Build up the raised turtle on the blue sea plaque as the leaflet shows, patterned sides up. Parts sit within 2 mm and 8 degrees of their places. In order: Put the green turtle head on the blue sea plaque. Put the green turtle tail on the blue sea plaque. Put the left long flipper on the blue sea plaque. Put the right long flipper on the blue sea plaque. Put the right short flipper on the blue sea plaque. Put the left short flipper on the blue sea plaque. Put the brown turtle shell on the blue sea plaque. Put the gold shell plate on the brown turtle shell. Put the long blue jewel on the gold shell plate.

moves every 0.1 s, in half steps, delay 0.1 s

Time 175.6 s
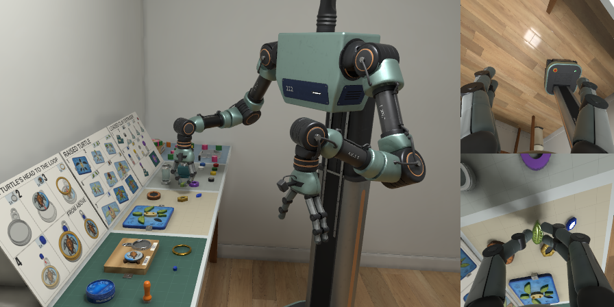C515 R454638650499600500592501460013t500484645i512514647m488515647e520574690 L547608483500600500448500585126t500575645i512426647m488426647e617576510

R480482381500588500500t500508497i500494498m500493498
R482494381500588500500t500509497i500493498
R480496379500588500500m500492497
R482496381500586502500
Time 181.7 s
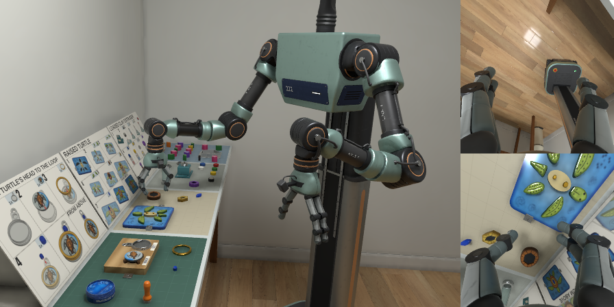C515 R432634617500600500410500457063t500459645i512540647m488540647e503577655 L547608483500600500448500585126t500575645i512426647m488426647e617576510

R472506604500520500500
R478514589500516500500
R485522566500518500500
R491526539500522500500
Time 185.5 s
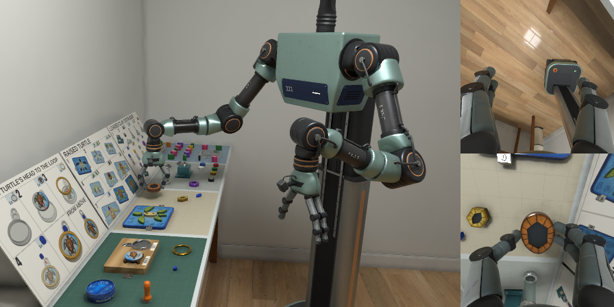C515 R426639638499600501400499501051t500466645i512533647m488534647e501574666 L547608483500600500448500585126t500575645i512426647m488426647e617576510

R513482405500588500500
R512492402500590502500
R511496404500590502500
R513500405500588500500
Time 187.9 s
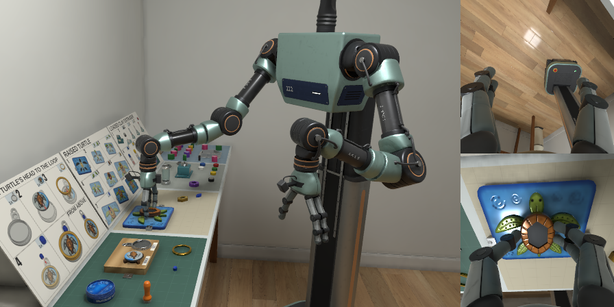C515 R431646589500600500506500600051t500466645i512533647m488534647e498569628 L547608483500600500448500585126t500575645i512426647m488426647e617576510

hold
Rt500505499i500496499m500496499
Rt500501500i500499500m500500501
Rt500499500i500502500m500502500
Rt500497500i500503500m500503500
Rt500496500i500504500m500504500
Rt500496500i500504500
hold
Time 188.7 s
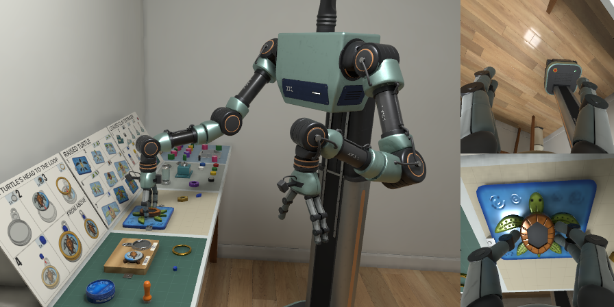C515 R431646589500600500506500600057t500463645i512536647m488537647e498569628 L547608483500600500448500585126t500575645i512426647m488426647e617576510

hold
R502490500
R502480500
R506466510500492502500
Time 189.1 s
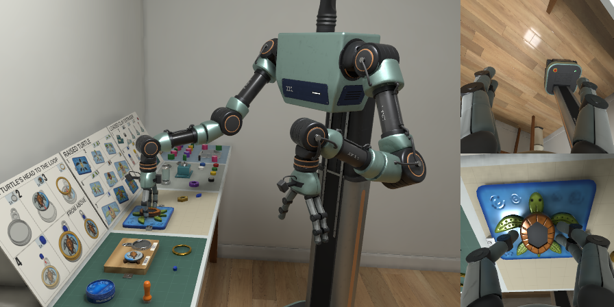C515 R431645589500600500506500600061t500460645i512539647m488538647e498570628 L547608483500600500448500585126t500575645i512426647m488426647e617576510

R513450523500476502500
R526452549500464500500
R541468581500460498500
R553484602500458498500
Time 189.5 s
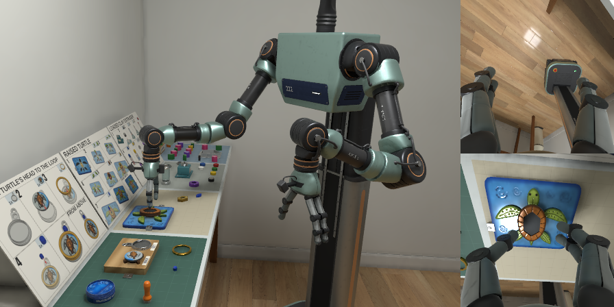C515 R435636596499600500487500599061t500460645i512539647m488538647e506577638 L547608483500600500448500585126t500575645i512426647m488426647e617576510

R555494609500458500500
R555500609500458500500
R556502607502458498500
R552506598502462498500
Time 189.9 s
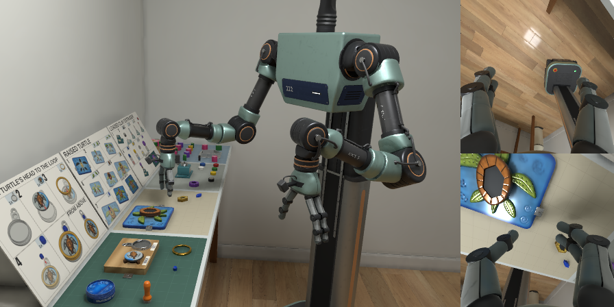C515 R445635616499600500460500592061t500460645i512539647m488538647e515583656 L547608483500600500448500585126t500575645i512426647m488426647e617576510

R546514588500466498500
R533520563500470498500
R519526535500472498500
R509524514500478500500
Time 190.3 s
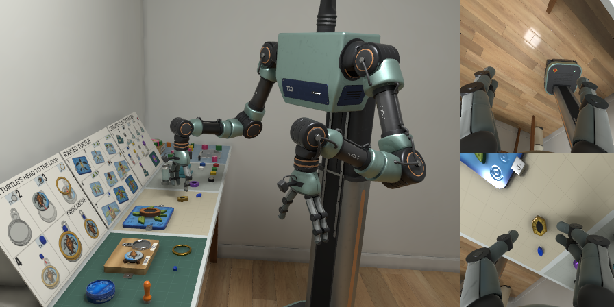C515 R455637634499600500437499578061t500460645i512539647m488538647e522581677 L547608483500600500448500585126t500575645i512426647m488426647e617576510

R503514505
R503506503
hold
hold
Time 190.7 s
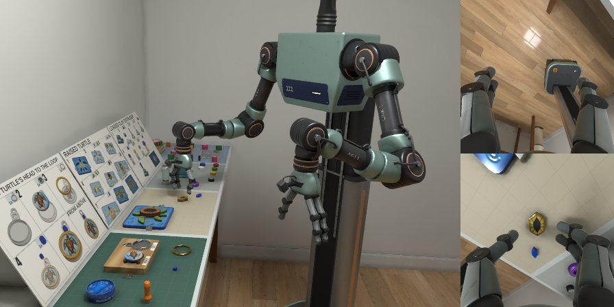C515 R456641636499600500430499571061t500460645i512539647m488538647e524581678 L547608483500600500448500585126t500575645i512426647m488426647e617576510

hold
hold
R500506500t500508500i500492500m500495500
R500514500498500498500t500510500i500490500
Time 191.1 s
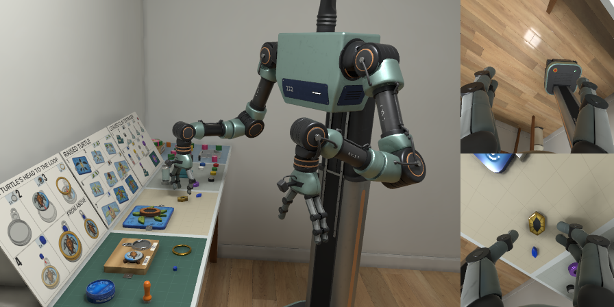C515 R456641636499600500430499571061t500460645i512539647m488538647e524581678 L547608483500600500448500585126t500575645i512426647m488426647e617576510

R502520500t500505500i500495500m500495500
R502522500t500504500i500495500m500494500
R500524500t500501500i500499500m500498500
R502526500t500504499i500497499m500497499
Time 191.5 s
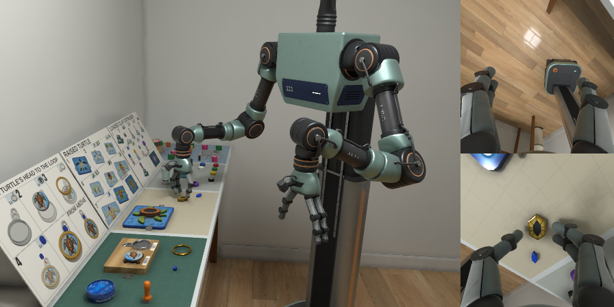C515 R456646636501600500430501571046t500468646i512531647m488532647e524581677 L547608483500600500448500585126t500575645i512426647m488426647e617576510

R502518500t500502500i500498500m500497499
R502510500t500503499i500497499m500496499
R500504500t500500501i500499500m500498500
Rt500499500
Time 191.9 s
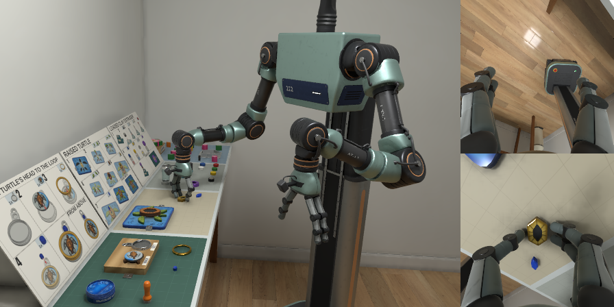C515 R456650636501600500430501571040t500471645i512528646m488529646e525582675 L547608483500600500448500585126t500575645i512426647m488426647e617576510

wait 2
Rt500505500i500496500m500495500
Rt500504500
Rt500504500i500496500
Rt500504500i500496500m500496500
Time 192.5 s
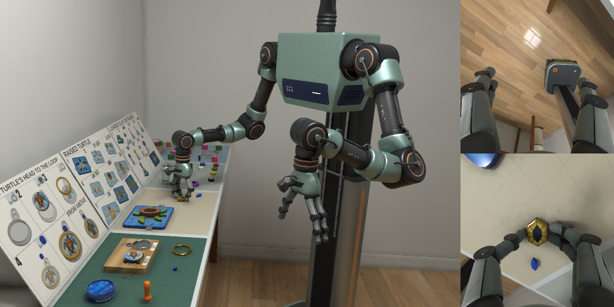C515 R456650636501600500430501571035t500473645i512526646m488525646e525582675 L547608483500600500448500585126t500575645i512426647m488426647e617576510

Rt500504500i500496500m500496500
Rt500504500i500496500m500496500
Rt500501500i500500501m500499500
Rt500504498i500498499m500497499
Rt500508497i500495498m500495498
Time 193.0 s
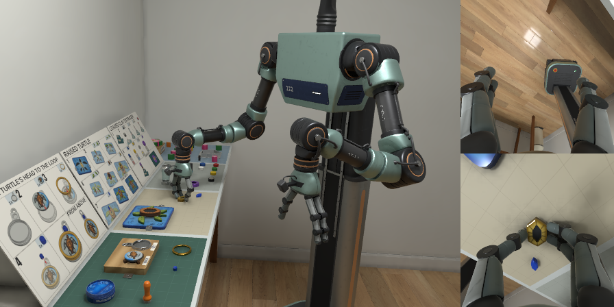C515 R456650636501600500430501571030t500476646i512523647m488522647e525582675 L547608483500600500448500585126t500575645i512426647m488426647e617576510

Rt500509497i500493498m500493498
R502492502
R502480500502500502500
R501462496502510502500
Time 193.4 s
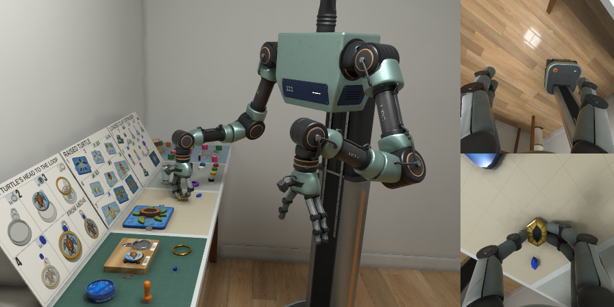C515 R456649636500600500430500571028t500477645i512522646m488522646e525582675 L547608483500600500448500585126t500575645i512426647m488426647e617576510

R496440489500526500500
R483436465500536500500
R464446430500540500500
R454466405500540500500
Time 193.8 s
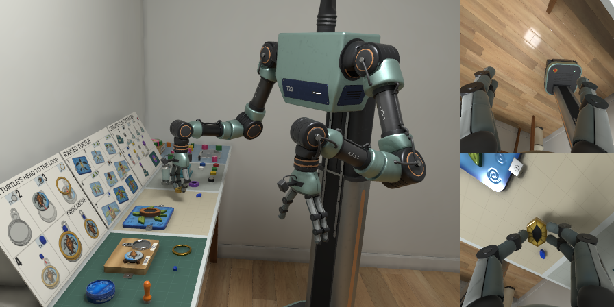C515 R452637628500600500449500586028t500477645i512522646m488522646e520582669 L547608483500600500448500585126t500575645i512426647m488426647e617576510

R450482396500540500500
R447492390500542500500
R447498392500542500500
R452502403500538502500
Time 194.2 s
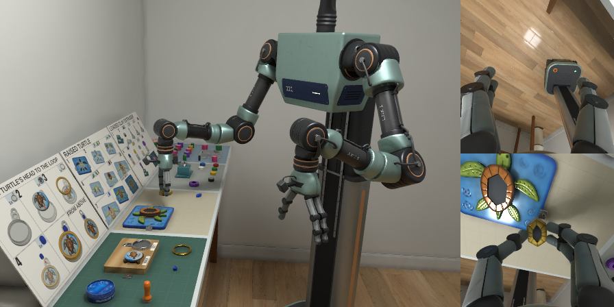C515 R441635607501600500474500597028t500477645i512522646m488522646e512581649 L547608483500600500448500585126t500575645i512426647m488426647e617576510

R458504413500534502500
R468510433500530502500
R482518463500526502500
R493520486500520502500
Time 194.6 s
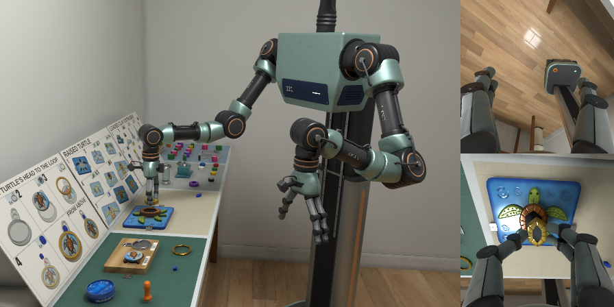C515 R432638590500600501502499600028t500477645i512522646m488522646e501572629 L547608483500600500448500585126t500575645i512426647m488426647e617576510

R498512498
R502504502498502502500
hold
hold
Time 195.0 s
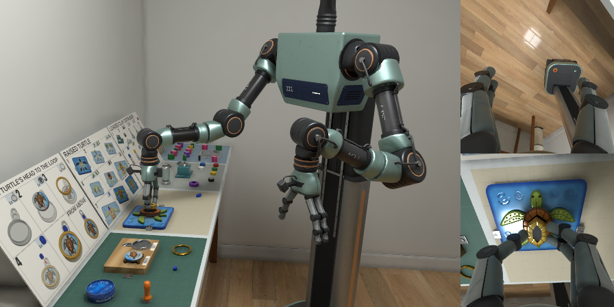C515 R432640589500600500506500600028t500477645i512522646m488522646e500571628 L547608483500600500448500585126t500575645i512426647m488426647e617576510

hold
R502502502500498500500
R501506504
R501506504
R502504502
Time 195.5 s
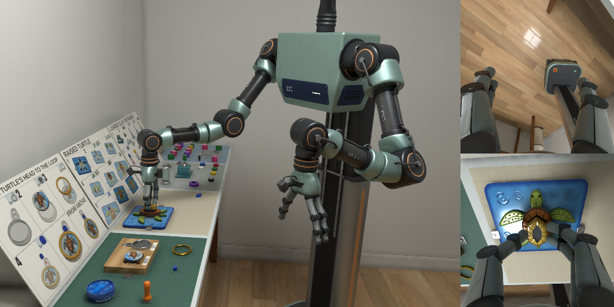C515 R432641589500600500505500600028t500477645i512522646m488522646e501571629 L547608483500600500448500585126t500575645i512426647m488426647e617576510

R502506500
R502506500
R502504502
R500502502
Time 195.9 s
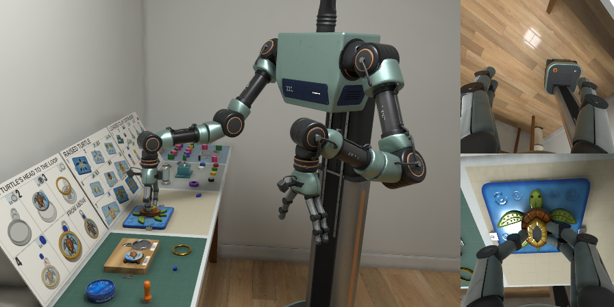C515 R432642589500600500505500600028t500477645i512522646m488522646e500571629 L547608483500600500448500585126t500575645i512426647m488426647e617576510

hold
hold
hold
Rt500504499i500497499m500497499
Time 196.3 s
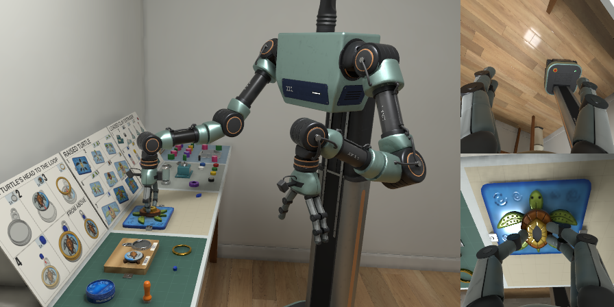C515 R432643589500600500505500600028t500477645i512522646m488522646e500571628 L547608483500600500448500585126t500575645i512426647m488426647e617576510

Rt500501500i500499500m500499500
Rt500498500i500502500m500502500
Rt500497500i500503500m500503500
Rt500497500i500504500m500504500
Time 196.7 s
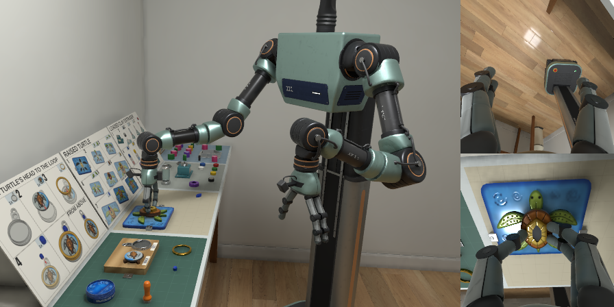C515 R432643589500600500505500600032t500475645i512524646m488524646e500571628 L547608483500600500448500585126t500575645i512426647m488426647e617576510

hold
hold
Rt500499500m500502500
R502492502t500499500m500501500
R502482502
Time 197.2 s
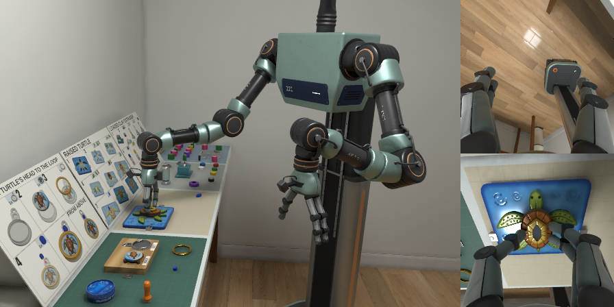C515 R432643589500600500505500600037t500473645i512527646m488526647e500571628 L547608483500600500448500585126t500575645i512426647m488426647e617576510

R510470512500490498500t500499500
R522460532500474498500
R536466557498466500500i500501500
R555480584500464500500
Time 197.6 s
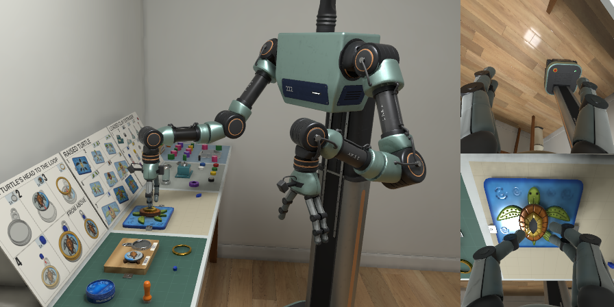C515 R435636593500600500493500600038t500472645i512527646m488527647e505576635 L547608483500600500448500585126t500575645i512426647m488426647e617576510

R567490601500464500500
R571496604500464498500
R570500606500464498500
R570500606500462498500
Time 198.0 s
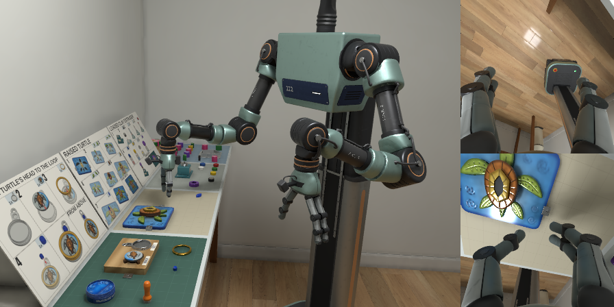C515 R449634614500600500466500594039t500472645i512528646m488527647e519584658 L547608483500600500448500585126t500575645i512426647m488426647e617576510

R569500604500464498500
R567502603500466500500
R566508599500466500500
R560514587498468498500
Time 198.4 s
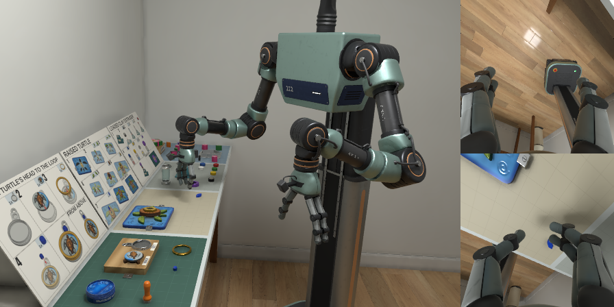C515 R464635637499600500442499581039t500472645i512528646m488527647e529578688 L547608483500600500448500585126t500575645i512426647m488426647e617576510

R542522561498472498500
R523528534500474498500
R510526512500480500500
R503514503
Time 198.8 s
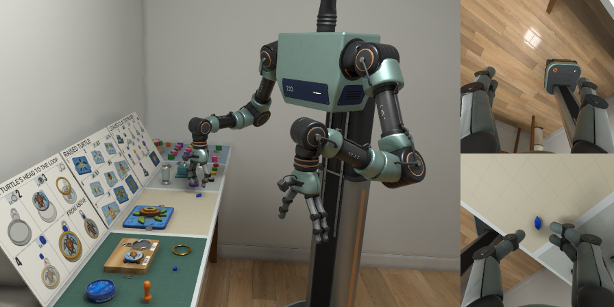C515 R472640648500600500426500568039t500472645i512528646m488527647e533572698 L547608483500600500448500585126t500575645i512426647m488426647e617576510

R502506502
hold
hold
R502498500
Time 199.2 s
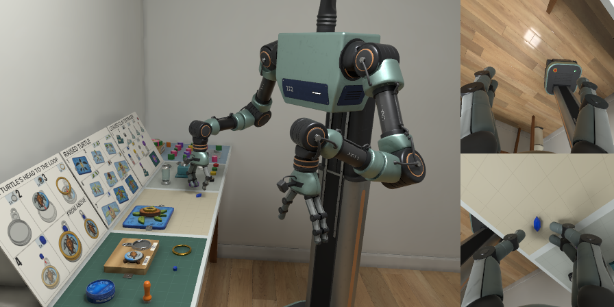C515 R472641648500600500425500566039t500472645i512528646m488527647e533572698 L547608483500600500448500585126t500575645i512426647m488426647e617576510

hold
hold
R502506498t500503500i500496500m500496500
R502514498502502500500t500504500i500495500m500495500
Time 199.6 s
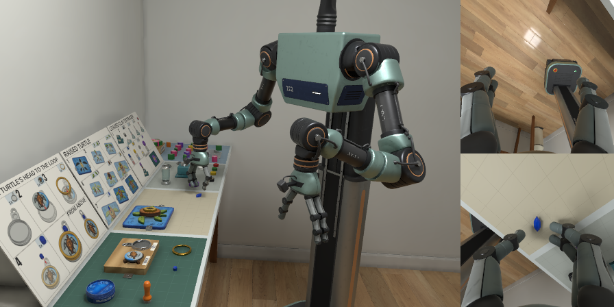C515 R472642648500600500425500566038t500472645i512527646m488526647e533573697 L547608483500600500448500585126t500575645i512426647m488426647e617576510

R502518498t500504500m500495500
R502522498t500504500i500495500m500495500
R502524500t500504500i500495500m500495500
R502526502t500504500
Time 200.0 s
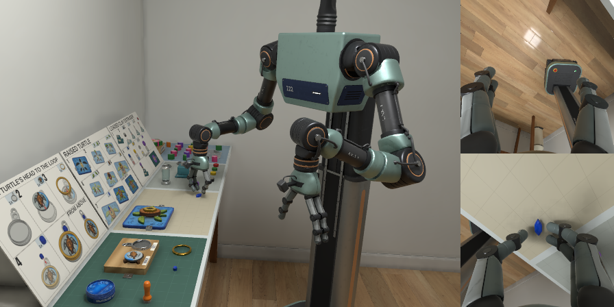C515 R472646647500600501426500567028t500477645i512522646m488521647e535575694 L547608483500600500448500585126t500575645i512426647m488426647e617576510

R502520500t500502500i500499500m500498500
R502510500t500505499i500496499m500496499
R502504502t500501500i500499500m500499500
R502500502t500504499i500496499m500497499
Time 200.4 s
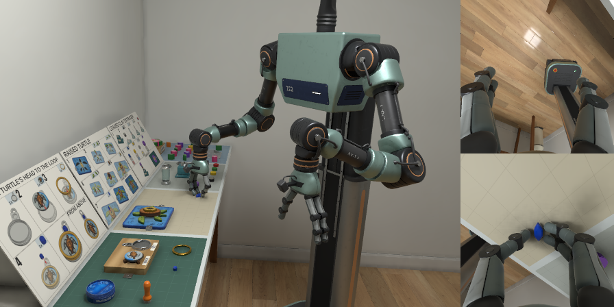C515 R472650647500600501426500567019t500481645i512518646m488517646e536577692 L547608483500600500448500585126t500575645i512426647m488426647e617576510

Rt500499501i500501501m500502501
R502498500
hold
Rm500501500
hold
R502500500
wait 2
Rt500504500i500495500m500495500
Rt500505500i500494500
